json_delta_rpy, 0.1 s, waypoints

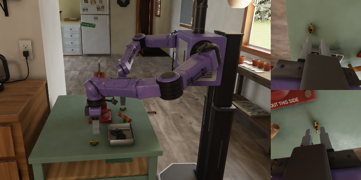R 451 -73 56, 0 0 -100, 7 -100 0, 24. L 573 293 72, -1 -1 -100, 7 -100 1, 24. Base. Camera 453 1287 616, -5 -94 -33, -100 5 2

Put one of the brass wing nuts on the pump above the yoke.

{"right": {"position": {"x": 0.1, "y": -0.3, "z": 0.2}, "rotation": {"roll": 0.0, "pitch": -0.3, "yaw": -0.3}}, "left": {"position": {"x": 9.2, "y": 19.1, "z": -18.2}, "rotation": {"roll": 0.3, "pitch": -0.6, "yaw": 0.5}}}
